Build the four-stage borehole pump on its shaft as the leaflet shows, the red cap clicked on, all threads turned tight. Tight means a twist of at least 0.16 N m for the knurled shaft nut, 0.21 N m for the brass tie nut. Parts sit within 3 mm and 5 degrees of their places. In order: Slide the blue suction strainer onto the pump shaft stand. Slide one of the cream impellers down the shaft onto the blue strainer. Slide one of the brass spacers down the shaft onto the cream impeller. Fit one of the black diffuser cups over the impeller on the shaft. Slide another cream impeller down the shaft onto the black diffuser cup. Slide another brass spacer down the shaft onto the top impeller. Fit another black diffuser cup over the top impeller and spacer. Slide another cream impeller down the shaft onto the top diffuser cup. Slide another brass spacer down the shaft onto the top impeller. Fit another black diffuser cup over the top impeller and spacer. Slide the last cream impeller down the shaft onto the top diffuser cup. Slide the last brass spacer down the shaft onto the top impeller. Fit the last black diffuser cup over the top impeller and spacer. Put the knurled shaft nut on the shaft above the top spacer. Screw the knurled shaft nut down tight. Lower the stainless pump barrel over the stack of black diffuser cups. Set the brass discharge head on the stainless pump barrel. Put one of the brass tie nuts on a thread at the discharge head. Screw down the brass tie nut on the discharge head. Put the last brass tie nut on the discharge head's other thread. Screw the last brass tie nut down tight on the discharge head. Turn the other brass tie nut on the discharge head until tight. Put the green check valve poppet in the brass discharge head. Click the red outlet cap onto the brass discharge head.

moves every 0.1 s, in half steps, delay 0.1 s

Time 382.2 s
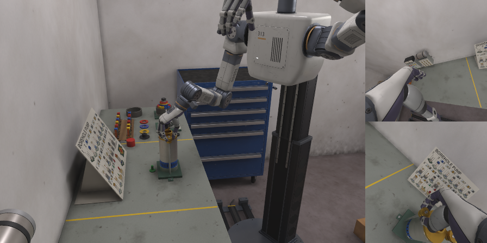C522 R486645553500600499403500476016t514531623i525561625m505564625r490543556l478542551e549624628 L539521466500600500579500561096t515512623i521394624m504394625r487393622l472396602e626511450

R498500504500506500500
hold
hold
hold
R498500504500506500500
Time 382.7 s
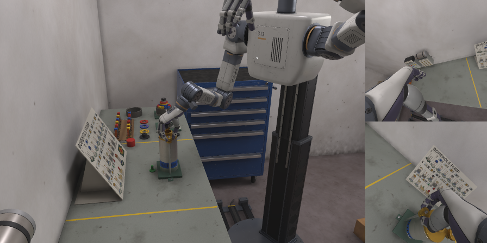C522 R486645553500600499403500478016t514531623i525561625m505564625r490543556l478542551e549624627 L539521466500600500579500561096t515512623i521394624m504394625r487393622l472396602e626511450

R498500504500512500500t511532485i495479491
R498500504500516500500e498500488
R498500504503518499500e490498492
R498500504503518499500e485498494
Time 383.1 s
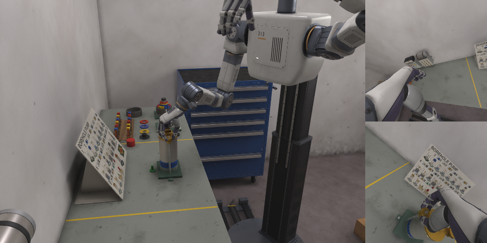C522 R486645553500600499401500485017t514531624i524561625m505564625r490543556l478542551e549624625 L539521466500600500579500561096t515512623i521394624m504394625r487393622l472396602e626511450

R498500506500518500500e487498495
R498500506500516500500e489498495
R498500506500518500500e487498495
R498500506501518498500e485496494
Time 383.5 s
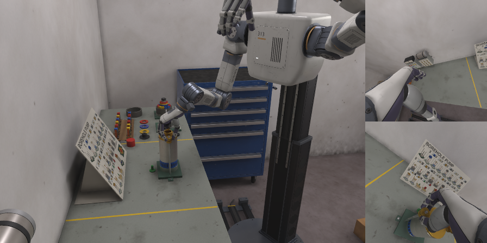C522 R486645553500600499400500495017t515531624i524561625m505564625r490543556l478542551e547624624 L539521466500600500579500561096t515512623i521394624m504394625r487393622l472396602e626511450

R498500506502516501500
R498500506502512501500e492498494
hold
hold
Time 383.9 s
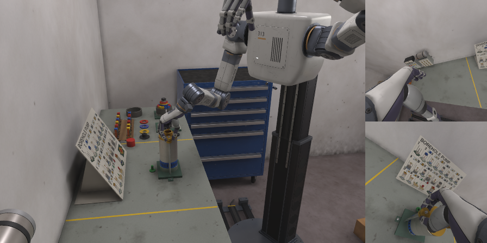C522 R486645553500600499400500504017t515531624i524561625m505564625r490543556l478542551e545624624 L539521466500600500579500561096t515512623i521394624m504394625r487393622l472396602e626511450

hold
Rt507525490i497484494m501487494
Rt503509498i499495499m501495499
Rt500499500i500501500m500501500
Rt500497500i499503500m499503500
Rt500496500i499505500m499505500
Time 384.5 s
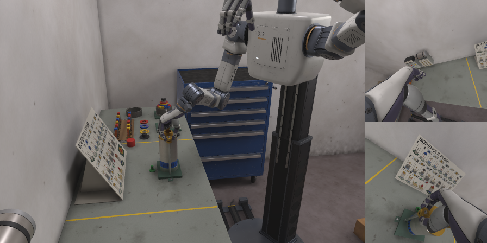C522 R485644553500600500400500505022t515528624i525564626m505565625r490543556l478542551e545624624 L539521466500600500579500561096t515512623i521394624m504394625r487393622l472396602e626511450

R501500503t500491500i499511499m500509500r500498504l500498504
Ri499511499m501506500r500499503l500499503
Rt500496500i499506500r500498507l501498506
Ri499500500m501500500r500499504l500500503
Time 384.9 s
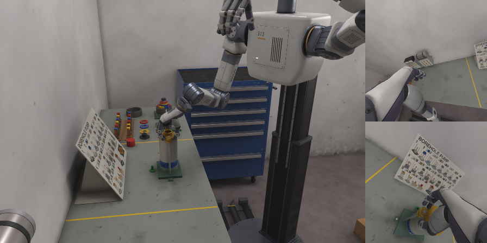C522 R486644554500600500400500505039t515520624i524575625m506573625r490542560l478540554e545624624 L539521466500600500579500561096t515512623i521394624m504394625r487393622l472396602e626511450

Rr500500504l500500503
Rr500500502l500500502
Rr500500502
Rr500500502
Rr500500502l501500501
R500500500500488500500t500502500m500499500r500499501l501499501
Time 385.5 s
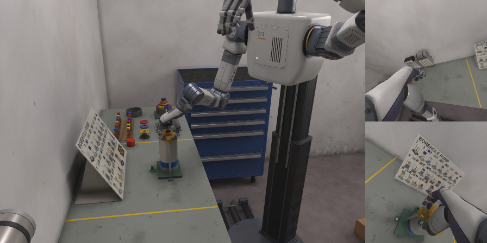C522 R486644554500600500400500505037t515520624i523573625m506573625r490541565l478540558e545624624 L539521466500600500579500561096t515512623i521394624m504394625r487393622l472396602e626511450

R500500500500470500500t501509499i500496500m500496499r500499499l501499500
R499500502500446500500t500503500i500499500m500499500r500499500l500499501
R499500502500422500500t501509498i500495499m500495499r500500498l500500499
R499500502500418500500t500496501i500501500m500501501r500500501l500500501
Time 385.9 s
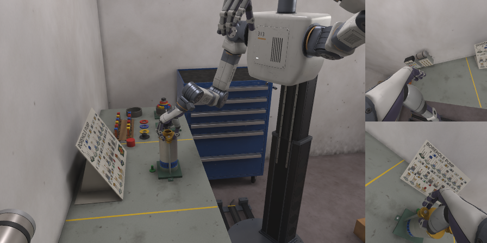C522 R486645553500600500402500479030t515526624i523571625m506570625r490540565l479539559e541621634 L539521466500600500579500561096t515512623i521394624m504394625r487393622l472396602e626511450

R499500502498430499500
R500500500498454499500i500502501
R500500500498478499500
hold
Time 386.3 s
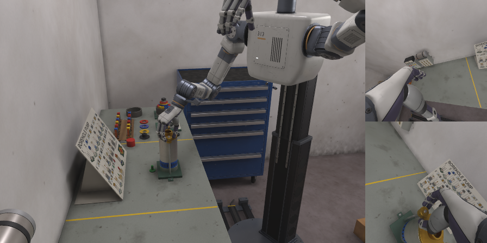C522 R486645554500600500420500440034t515522625i523572625m506571626r490540566l479539560e535616644 L539521466500600500579500561096t515512623i521394624m504394625r487393622l472396602e626511450

hold
R500500500500500500500
hold
hold
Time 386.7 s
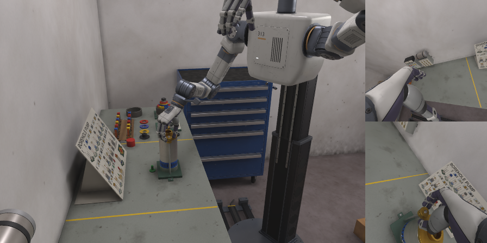C522 R486644554500600499420500439034t515522625i523571626m506571626r490540566l479539560e535616644 L539521466500600500579500561096t515512623i521394624m504394625r487393622l472396602e626511450

hold
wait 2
R498500499t500506500i500494500m500494500
hold
Rt500506500i500494500m500494500
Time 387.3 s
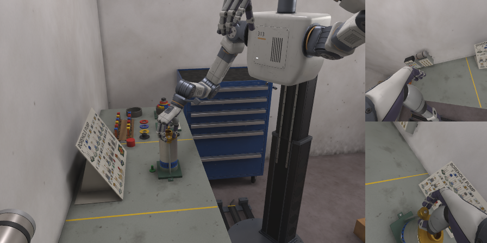C522 R485644553500600499420500439028t515525625i523568626m506568626r490540566l479539560e534616644 L539521466500600500579500561096t515512623i521394624m504394625r487393622l472396602e626511450

Rt500505500i500494500m500494500
Rt499500500i500494500m500494500
Rt500501499i500498499m500499499
R500502500t501515496i499492497m500494497r500500499l500500499
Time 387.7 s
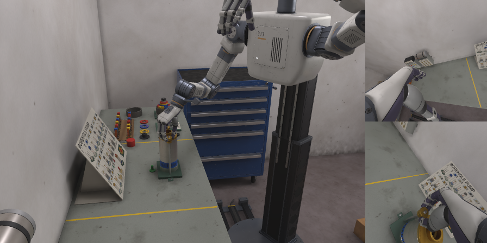C522 R485644553500600499420499439021t515527625i524564626m506563626r490540566l479539560e534616644 L539521466500600500579500561096t515512623i521394624m504394625r487393622l472396602e626511450

Rt503528490i498487495m500489494r500500497l501500497
Rt504536484i497482493m499484492
Rt504535485r500500497l501501497
Ri497481493r500500497l501501497
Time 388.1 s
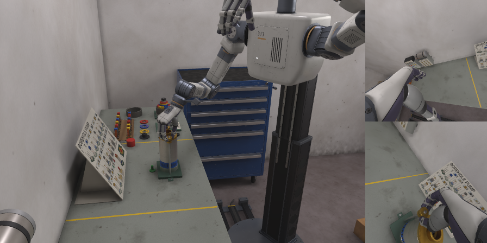C522 R485645554500600499420500439017t515530624i524564625m506562625r490540563l479539557e534616644 L539521466500600500579500561096t515512623i521394624m504394625r487393622l472396602e626511450

R500498500500506500500m500485493r500500497
R500498500500512500500t505534485r500500497l500500498
R500500500500516500500
R500500500500516500500t506534485r500501497l500500498e505506487
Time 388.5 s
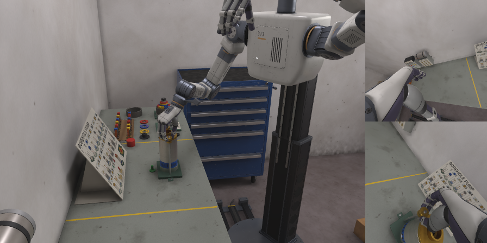C522 R485645553500600499417500444017t514530624i524563625m506561625r490540560l479540554e536617642 L539521466500600500579500561096t515512623i521394624m504394625r487393622l472396602e626511450

R500500500500518500500
R500500500500518500500
R500500500500518500500t508534485r499501498l500501499
R500500500500516500500
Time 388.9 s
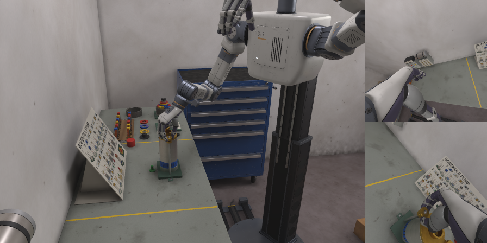C522 R485645553500600499411500454017t512530624i524562625m506562625r490541557l479540552e538619640 L539521466500600500579500561096t515512623i521394624m504394625r487393622l472396602e626511450

R500500500500516500500
R500500500502516501500t511534485m499483492r500502499l500501499
R499500502503518499500
R499500502501518498500t513534485
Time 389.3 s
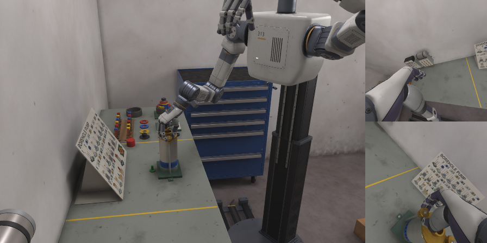C522 R485645553500600500407499464017t510530624i524562625m507563625r490542556l478541551e540620636 L539521466500600500579500561096t515512623i521394624m504394625r487393622l472396602e626511450

R499500502500518500500
R500498500500518500500
R500500500500518500500t515535485
R500500500500518500500
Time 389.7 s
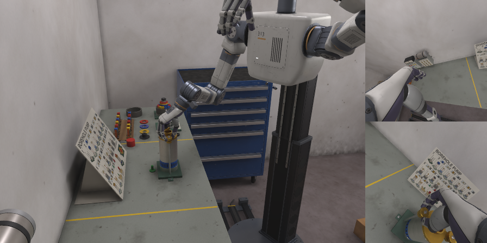C522 R485645553500600499403500475017t509530624i525562625m507563625r490543556l478542551e542622632 L539521466500600500579500561096t515512623i521394624m504394625r487393622l472396602e626511450

R500500500500518500500t517535484
R500500500500518500500
R500498500500518500500
R500500500500518500500t518535483m498482491
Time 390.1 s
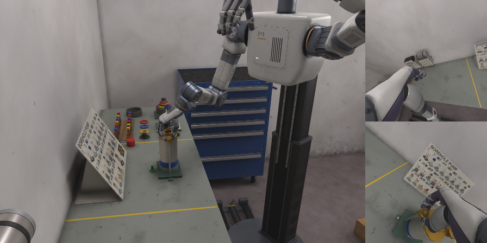C522 R485645553500600499401500486017t510530624i525562625m507563625r490543556l478542551e543623629 L539521466500600500579500561096t515512623i521394624m504394625r487393622l472396602e626511450

hold
Rt519536483
hold
hold
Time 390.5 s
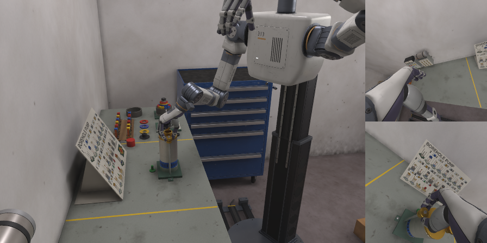C522 R485645553500600499400500491017t510530624i525562625m508563625r490543556l478542551e544623628 L539521466500600500579500561096t515512623i521394624m504394625r487393622l472396602e626511450

Rt511519494i498491497m498490496
Rt499500500i500499500m500499500
Rt500498500i500502500m500502500
Rt500496500i500504500m501504500
Rt503491500i500510500m500510500r500499502l500499501
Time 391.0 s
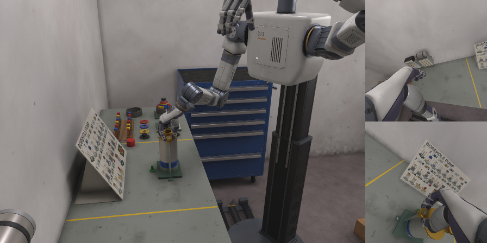C522 R485645553500600499400500492022t509527624i525563625m508564625r490543556l478542551e544623628 L539521466500600500579500561096t515512623i521394624m504394625r487393622l472396602e626511450

Rt505491500i499511500m499510500r500497503l501497503
Rt504495500i499506500m499506500r500499505l501498505
Rt503500500m499501500r500499503
Rr500501505l500500502
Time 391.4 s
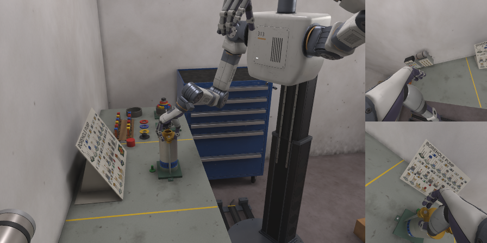C522 R485645553500600499400500492040t514519624i524573625m507574625r490541560l479539555e544623627 L539521466500600500579500561096t515512623i521394624m504394625r487393622l472396602e626511450

Rr500499505l500500502
hold
Rr500500502l501500502
Rr500500501
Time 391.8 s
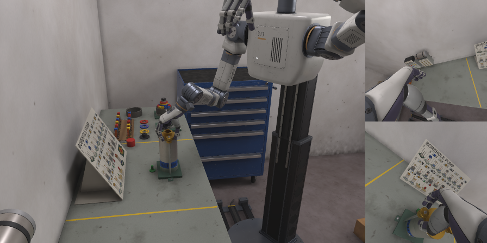C522 R485645553500600499400500492038t515521624i524573625m507573625r490540566l479539558e544623627 L539521466500600500579500561096t515512623i521394624m504394625r487393622l472396602e626511450

Rl500500502
Rl500500502
R499500502
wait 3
R500500500500480500500t501502500i499498500m500498500
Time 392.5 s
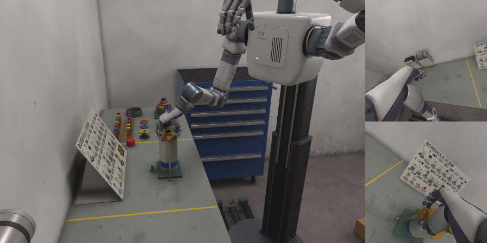C522 R485645554500600499400500492038t515521624i524573625m507573625r490540566l479539560e544623628 L539521466500600500579500561096t515512623i521394624m504394625r487393622l472396602e626511450

R500500500500458500500t501508499i499496499m500495499r500500498l500500498
R499500502500432500500t500503500i500498500m500498500r500499500l501500500e456472575
R499500502500418500500t500499500i501500500r500500501
R499500502500424500500l500500501
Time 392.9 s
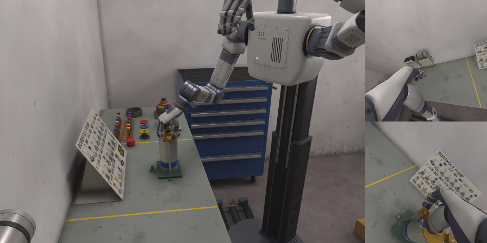C522 R485645554500600500412500453031t515524624i524570625m507570625r490540566l479539559e537618640 L539521466500600500579500561096t515512623i521394624m504394625r487393622l472396602e626511450

R500498500498440499500i500501500m500501500
R499498497498466499500
R498498499500486500500
hold
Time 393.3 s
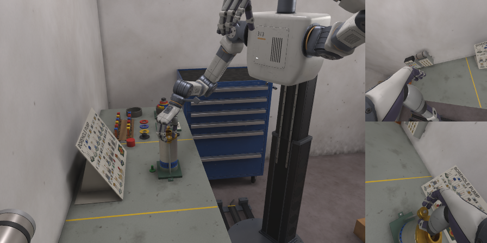C522 R485645554500600500428500430034t515522624i524571625m507571625r490540566l478539560e531614647 L539521466500600500579500561096t515512623i521394624m504394625r487393622l472396602e626511450

hold
hold
R503502499
Rt500504500i500496500m500495500
hold
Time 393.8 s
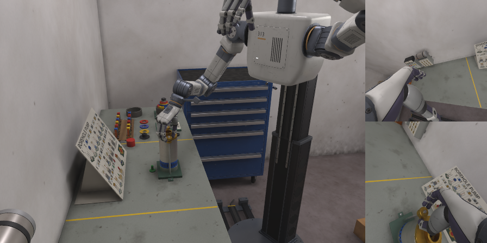C522 R485645554500600500428500430034t515522624i524571625m507571625r490540566l478539560e531614647 L539521466500600500579500561096t515512623i521394624m504394625r487393622l472396602e626511450

Ri500496500m500495500
Rt499503500i500495500m500495500
Rm500495500
Rt500503501i500495500m500499500
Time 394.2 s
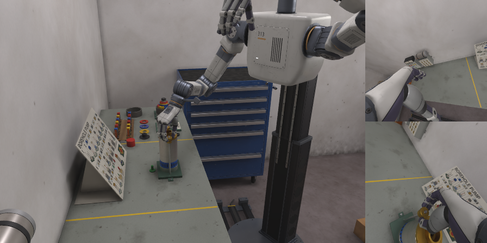C522 R485645553500600500428500430024t515527624i524566625m507565626r490540566l478539560e531614647 L539521466500600500579500561096t515512623i521394624m504394625r487393622l472396602e626511450

Rt500499500i500499500m500498499
Rt501512497i499494498m499493497r500500498l501500499
Rt502524492i498488496m499487495r500500497l501500497
Rm499487495r500500497
Rt502523492i498487496m500487495r500500497l501500497
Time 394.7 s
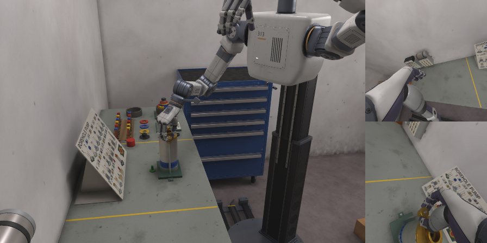C522 R485645553500600500428500430019t515530624i524564625m506563625r490540564l479539558e531614647 L539521466500600500579500561096t515512623i521394624m504394625r487393622l472396602e626511450

Rr500500497l501500497
Rr500500497
R501500498500506500500r500500497l500500498
R501500498500512500500t502526490i497485495m499486494r500500497l500500498
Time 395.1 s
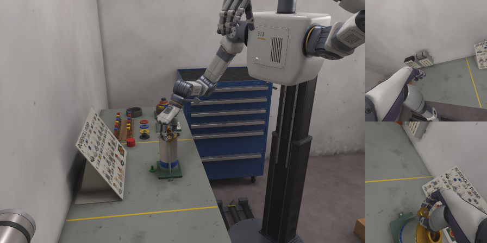C522 R485645553500600500428500430018t516530624i525564625m506563625r490540561l480539555e531614647 L539521466500600500579500561096t515512623i521394624m504394625r487393622l472396602e626511450

R500500500500516500500t502528489m499485494
R500500500500516500500t504531487i497483494m499484493r500501498l500501498
R500500500500516500500
R500500500500516500500t505532486m500484492
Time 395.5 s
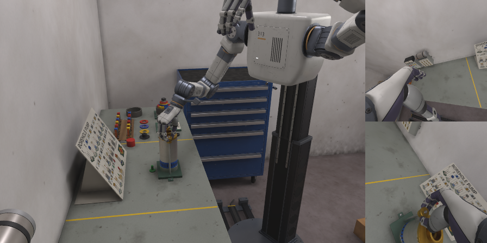C522 R485645553500600500421500438017t513530624i525562625m505562625r491540558l479540552e534616644 L539521466500600500579500561096t515512623i521394624m504394625r487393622l472396602e626511450

R500500500500518500500t506532486r499501499l500501499
R500500500500518500500
R500500500500516500500
R500500500500516500500t508531486m499483492r500501499l500501500
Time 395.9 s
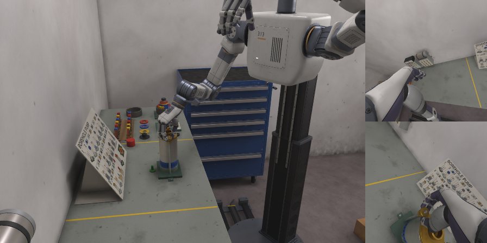C522 R485645553500600499415500448017t512531623i526562625m506563625r490541557l478541551e537618641 L539521466500600500579500561096t515512623i521394624m504394625r487393622l472396602e626511450

R499500502500516500500
R499500502500518500500
R499500502500518500500t511531487r500501499
R499500502501518498500t511531486i495483493
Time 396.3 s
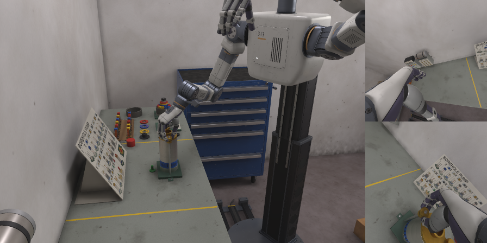C522 R485645553500600499409499458017t510531623i526562625m506563625r490542556l478542551e539620638 L539521466500600500579500561096t515512623i521394624m504394625r487393622l472396602e626511450

R500500500501516498500
R501500498500516500500t512532486
R501500498502516501500
R501500498502518501500
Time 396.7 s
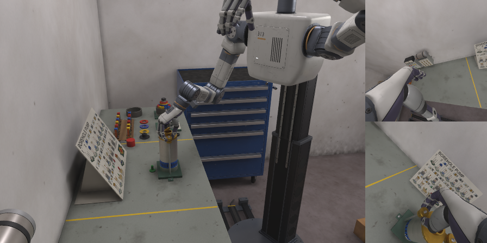C522 R485645554500600499405500469016t511531623i524563625m506562625r490543556l478542551e541621635 L539521466500600500579500561096t515512623i521394624m504394625r487393622l472396602e626511450

R501500498500518500500
R501500498500516500500t514532486i497482493
R501500498500510500500
hold
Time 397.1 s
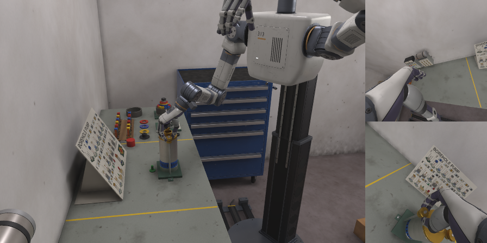C522 R485645554500600500402500479016t510531623i524562625m507562625r490543556l478542551e542622631 L539521466500600500579500561096t515512623i521394624m504394625r487393622l472396602e626511450

Rt516532485
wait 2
Rt509517495i497491497m499492497
Rt499500500i500499500m500499500
Rt500498500i500502500m500502500
Rt501496500i500504500m500504500
